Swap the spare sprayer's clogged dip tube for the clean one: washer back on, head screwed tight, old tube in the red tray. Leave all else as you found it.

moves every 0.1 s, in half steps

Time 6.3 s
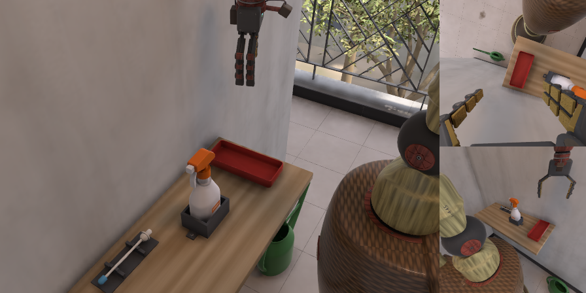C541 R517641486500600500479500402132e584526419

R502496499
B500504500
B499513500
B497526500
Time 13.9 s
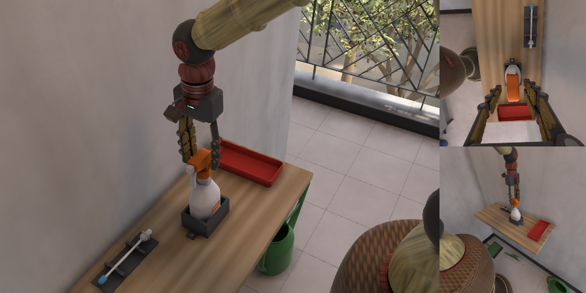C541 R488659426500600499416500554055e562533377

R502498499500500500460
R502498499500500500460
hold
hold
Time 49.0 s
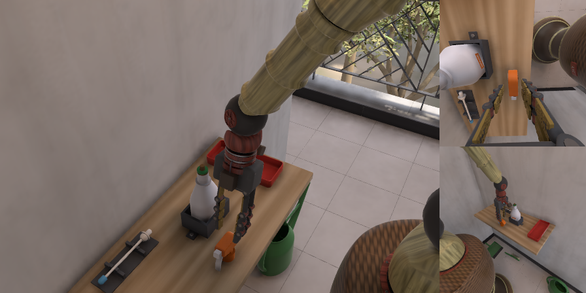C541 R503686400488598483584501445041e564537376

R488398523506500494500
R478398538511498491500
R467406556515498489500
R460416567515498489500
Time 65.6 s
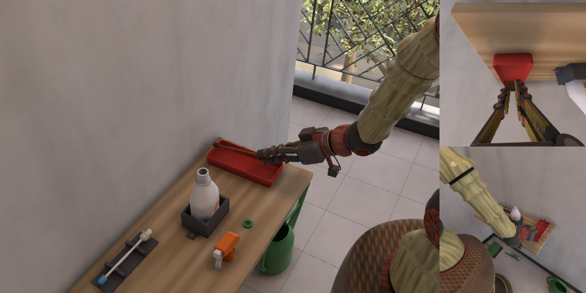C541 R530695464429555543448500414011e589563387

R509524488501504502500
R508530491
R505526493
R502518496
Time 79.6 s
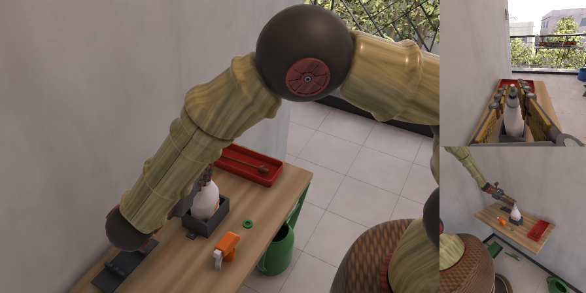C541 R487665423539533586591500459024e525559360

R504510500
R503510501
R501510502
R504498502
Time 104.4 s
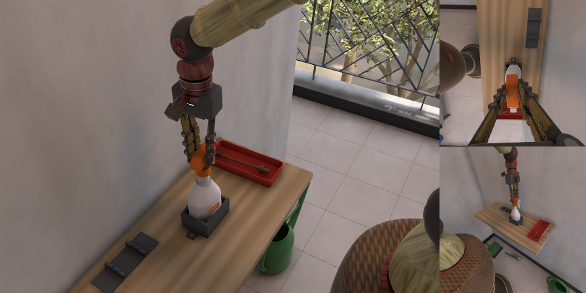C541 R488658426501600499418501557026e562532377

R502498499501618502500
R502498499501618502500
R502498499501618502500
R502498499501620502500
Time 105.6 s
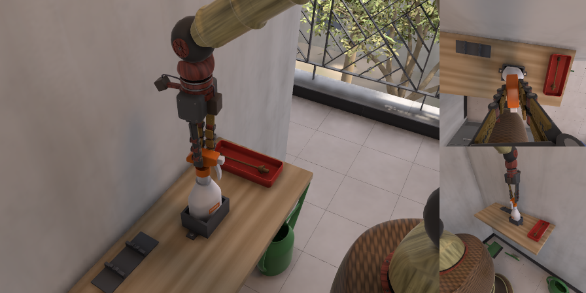C541 R488658426500600500539500592026e562532377

R500498500501500502510
hold
hold
R502498499
hold
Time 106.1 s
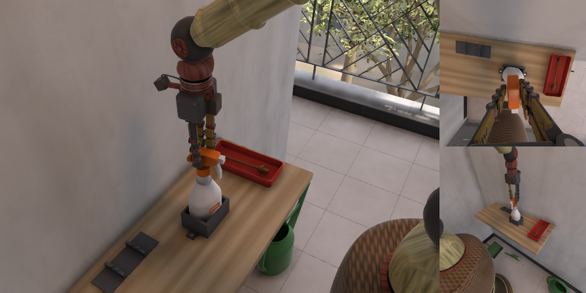C541 R487658426500600500539500592035e562532377

hold
R503492498500500500520
R503476498
R502458499500496500500
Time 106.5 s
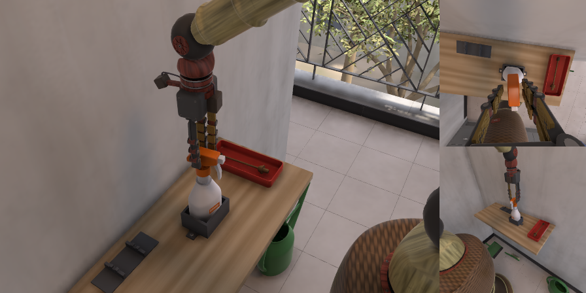C541 R488655426500600500539500592050e563532377

R502452499500482500500
R503458498500462500500
R502476499500430500500
R502488499502400499500
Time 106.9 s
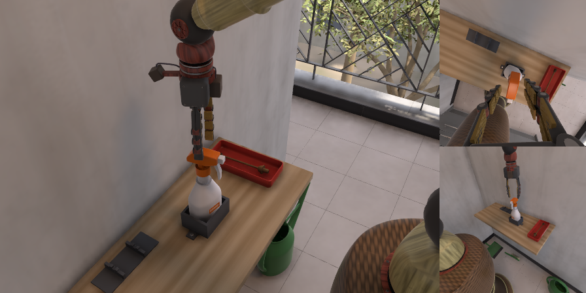C541 R488649426500600500504500600056e566530375

R502496499502386499500
R502496499500382500500
R502498499499382498500
R502498499500384500500
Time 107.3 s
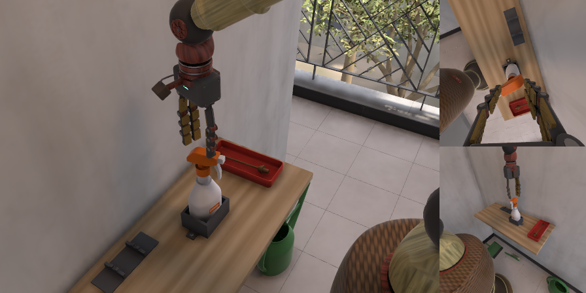C541 R488649426500600500430500571056e566530375

R502498499500384500500
R502496499500382500500
R502496499502382499500
R502496499502384499500
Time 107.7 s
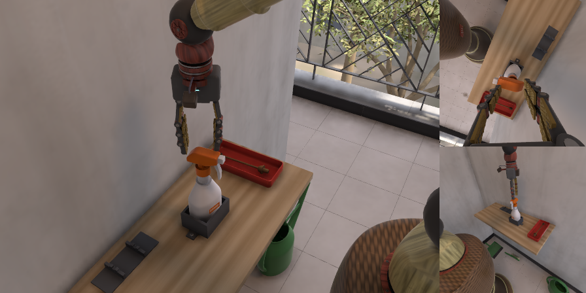C541 R487649426500600500400500497056e566530375

R503496498500384500500
R503496498499382498500
R502498499500382500500
R502498499500382500500
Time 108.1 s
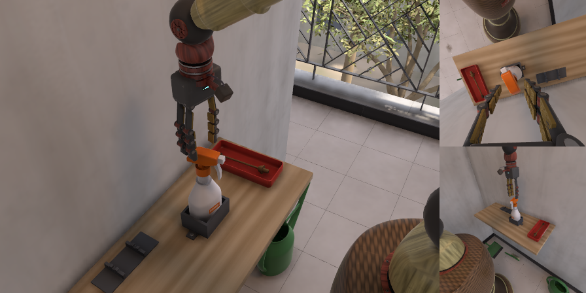C541 R487649426500600500427500432056e566530375

R502498499500384500500
R502496499502384499500
R502496499502384499500
R502496499500382500500
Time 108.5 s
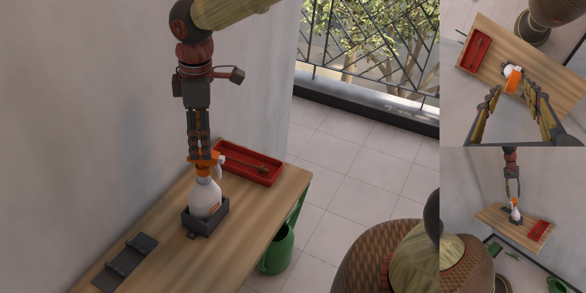C541 R487649426500600500510500401056e565530375

R502498499500382500500
R502498499500382500500
R503498498502384499500
R502496499500384500500
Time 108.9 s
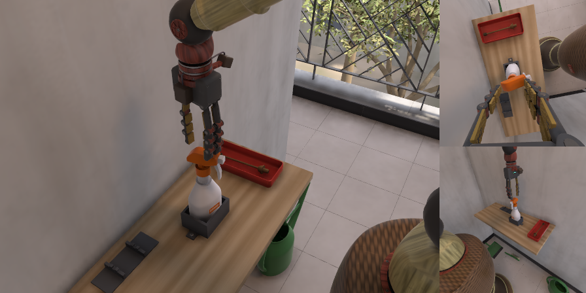C541 R488649426500600500580500440056e565530375

R502496499500382500500
R502496499500382500500
R503498498502382499500
R503496498500384500500
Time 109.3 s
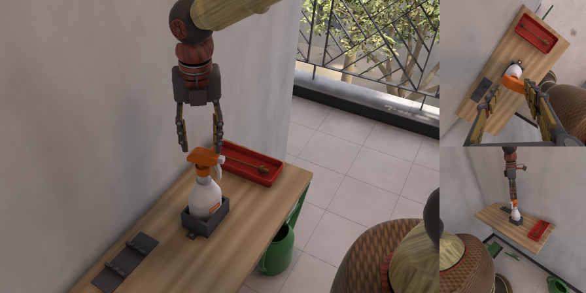C541 R488649426500600500598500518056e565530375

R502496499500384500500
R502500499500394500500
R502518499500432500500
R502534499
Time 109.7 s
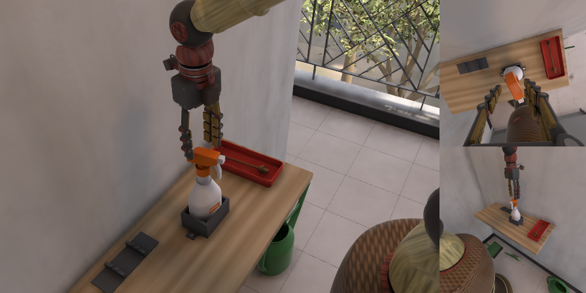C541 R487651426500600500571500571056e565530375

R502542499500496500500
R502538499
R503522498
hold
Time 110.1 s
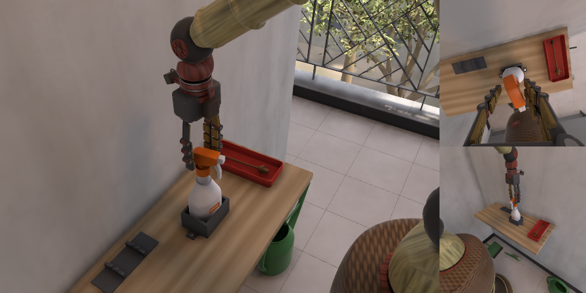C541 R487658426500600500570500571056e562532377

hold
R503496498500500500465
hold
hold
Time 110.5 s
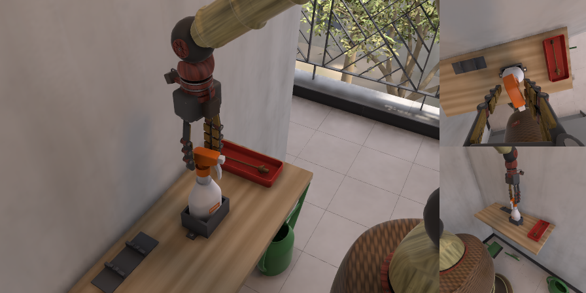C541 R488658426500600500570500571056e562532377

hold
hold
hold
hold
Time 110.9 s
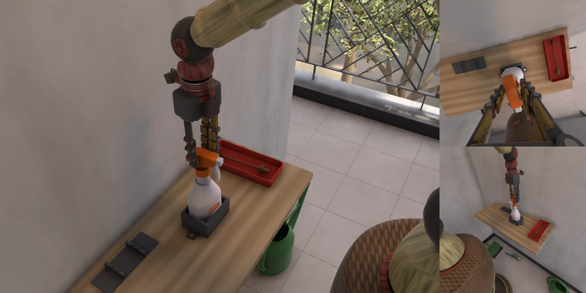C541 R488658426500600500570500571034e562532377

hold
hold
hold
hold
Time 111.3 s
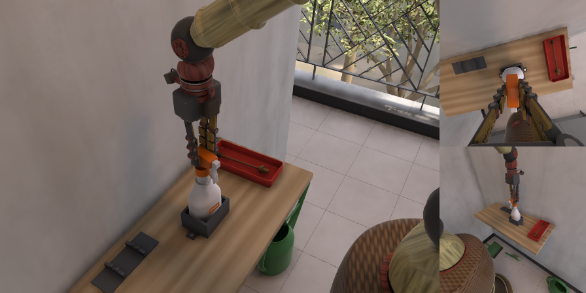C541 R488658426500600500570500571026e562532377

hold
R502496499500508500500
R502496499500532500500
R502496499501560502500
R502496499501586502500
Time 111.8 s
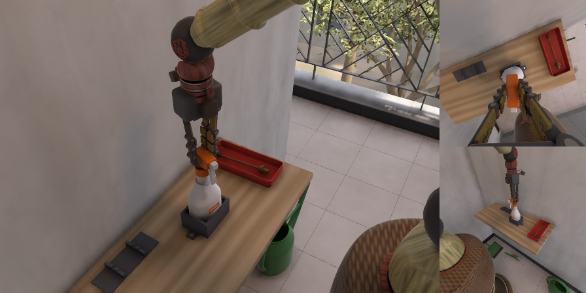C541 R488658426500600500584500555026e562532377

R502496499500604500500
R502496499500614500500
R502496499500616500500
R502496499501616502500
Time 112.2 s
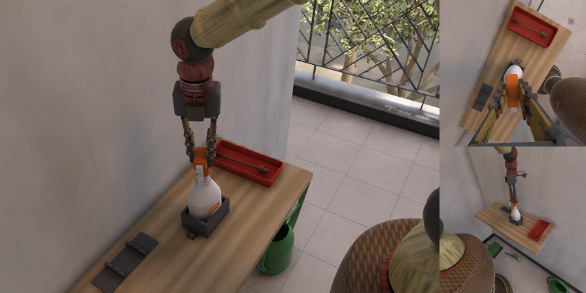C541 R487658426500600500598500482026e562532377

R503496498501616502500
R503496498499616503500
R502498499499614503500
R502498499498614501500
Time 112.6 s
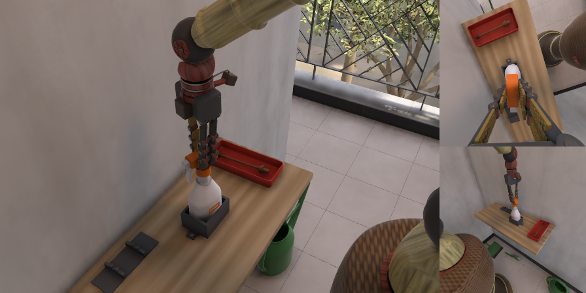C541 R488658426500600500556500417026e562532377

R499498498498616501500
R501498497499616503500
R501498497501616502500
R502496499499616503500
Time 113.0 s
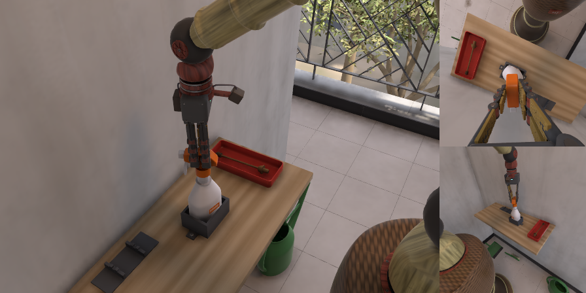C541 R488658426501600501478501402026e562532377

R502496499499616503500
R502496499499616503500
R502496499499616503500
R502496499501616502500
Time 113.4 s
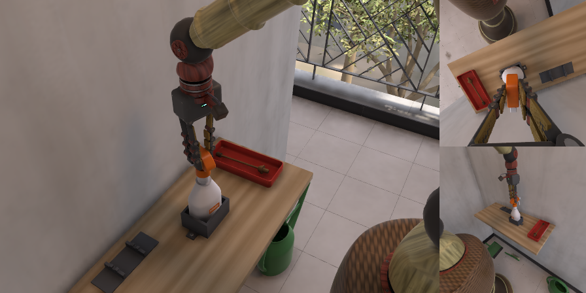C541 R488658426501600500414501448026e562532377

R502496499501616502500
R501496497501614502500
R502496499501614502500
R502496499501616502500
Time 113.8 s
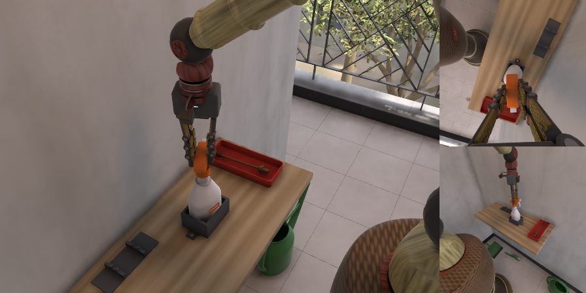C541 R487658426501600500403501526026e561532377

R502496499501616502500
R502496499501616502500
R502498499501616502500
R502498499501616502500
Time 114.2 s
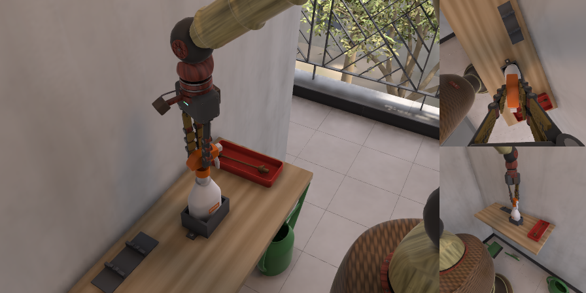C541 R488659426501600499452501588026e562532378

R502498499501616502500
R502498499501614502500
R502498499501604502500
R502496499501566502500
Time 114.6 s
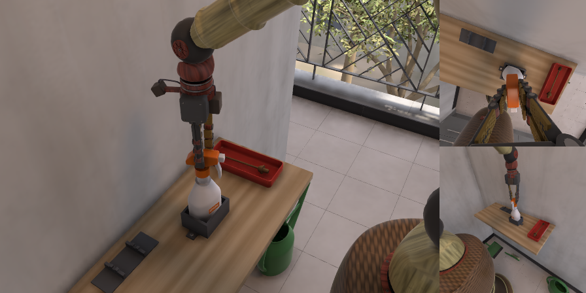C541 R488659426500600500528500596026e562532378

hold
hold
R502496499501502502510
hold
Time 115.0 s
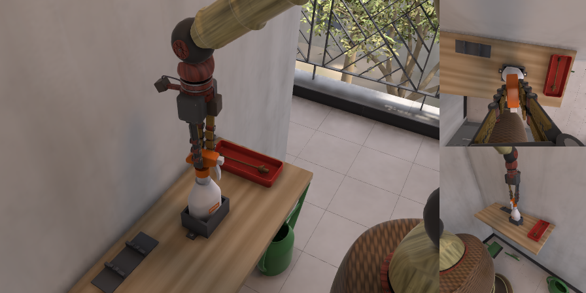C541 R488659426500600500539500592026e562532377

hold
hold
hold
hold
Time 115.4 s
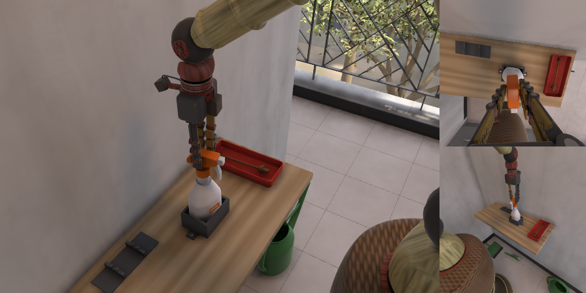C541 R487659426500600500539500592035e562532377

R503498498500500500521
R503486498
R502466499
R502452499502490499500
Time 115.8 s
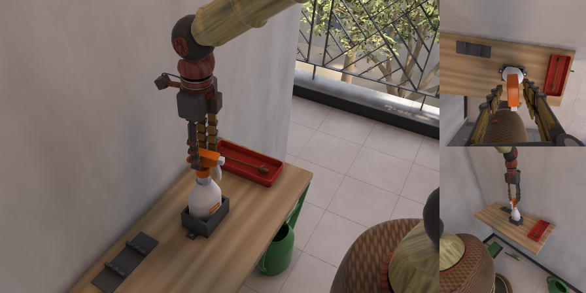C541 R487656426500600500539500592055e563531377

R503452498502474499500
R502468496500444500500
R501484497500412500500
R502496499499392498500
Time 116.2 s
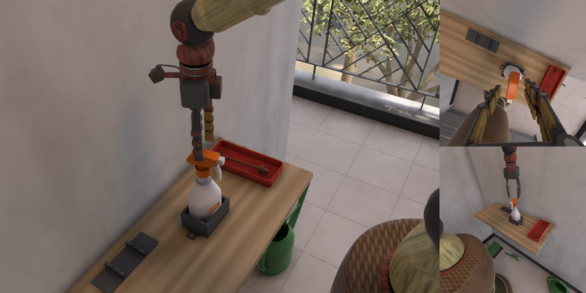C541 R488650426500600500504500600056e565530375

R502498499499384498500
R502496499500382500500
R502496499500382500500
R503496498500384500500
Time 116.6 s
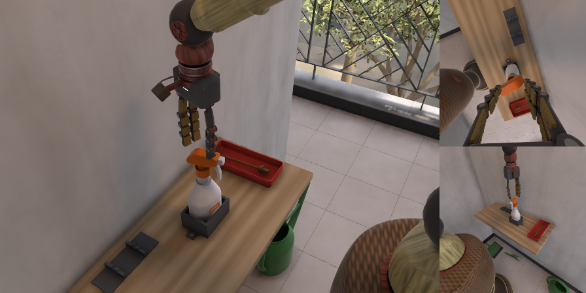C541 R487650426500600500430500571056e565530375

R502498499500384500500
R502498499500382500500
R503498501500382500500
R503496501502384499500
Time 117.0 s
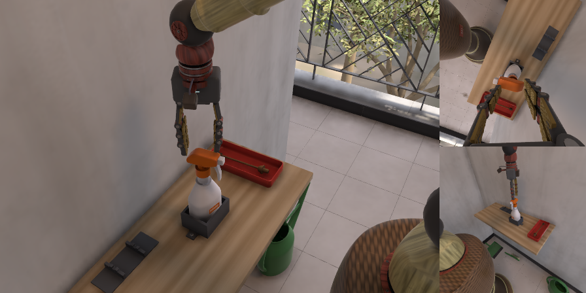C541 R487650426500600500400500497056e565530375

R502496499502384499500
R502496496500382500500
R503498498500382500500
R503498501500384500500
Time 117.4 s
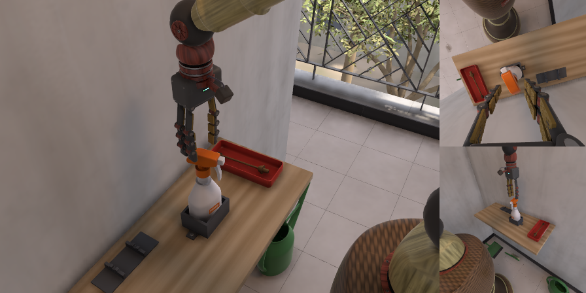C541 R488650426500600500434500425056e565530375

R502496499502384499500
R502496499502382499500
R502496499502382499500
R502498499499382498500
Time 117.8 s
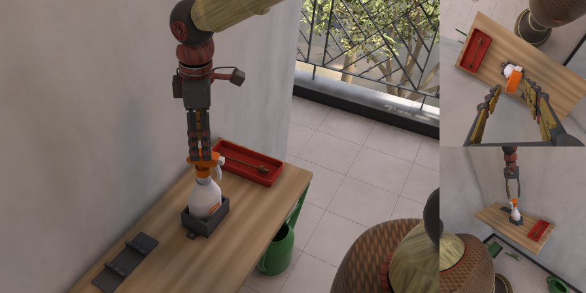C541 R488650426500600500511500401056e565530375

R502498499499384498500
R502498499500384500500
R502496499500384500500
R503496498500382500500
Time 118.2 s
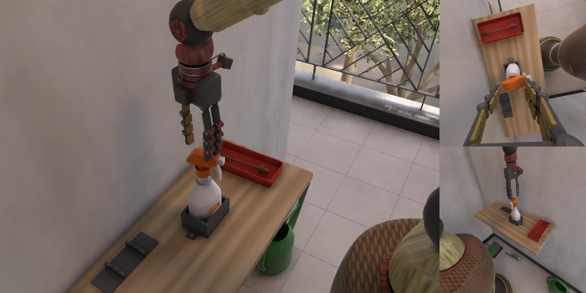C541 R487650426500600500580500440056e565530375

R503496498500382500500
R502498499500382500500
R502498499500384500500
R502498499500384500500
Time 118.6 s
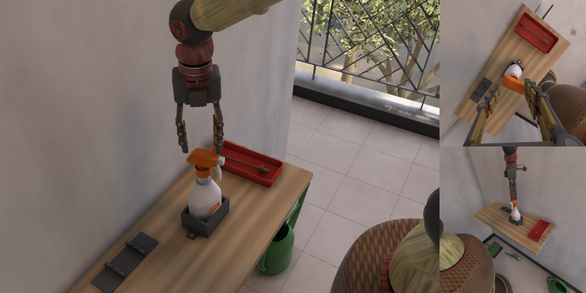C541 R488650426500600500598500518056e565530375

R502496499500384500500
R503508498501410502500
R502526499501454502500
R503540498
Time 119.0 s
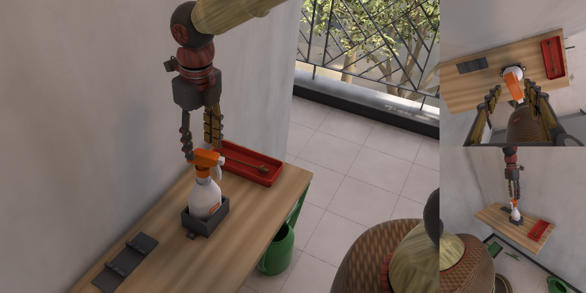C541 R488652426500600500570500571056e564530376

R502540499
R502530499
hold
hold
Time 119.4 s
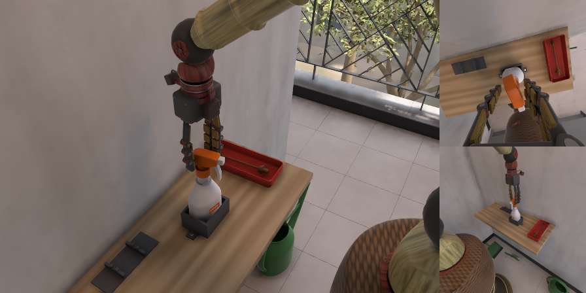C541 R487659426500600500570500571056e562532377

R503494498500500500465
hold
hold
hold
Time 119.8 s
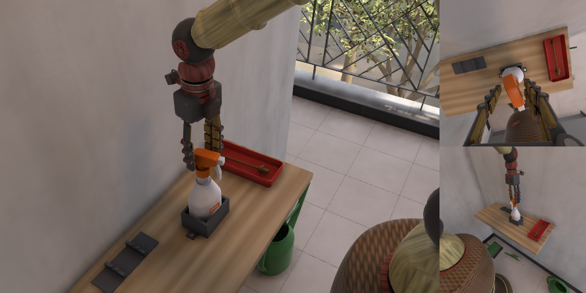C541 R488659426500600500570500571055e562532377

hold
hold
hold
hold
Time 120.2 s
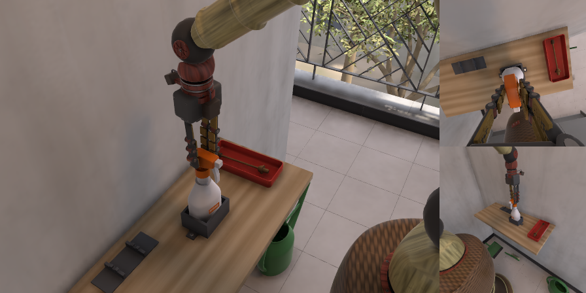C541 R488659426500600500570500571030e562532377

hold
hold
hold
R501496497500518500500
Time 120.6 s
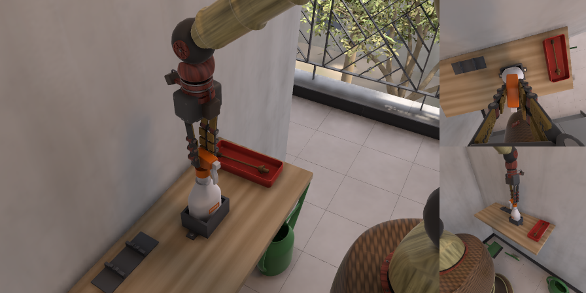C541 R488659426500600500570500571026e562532377

R501498497500546500500
R502498499500576500500
R502498499501598502500
R502498499501610502500
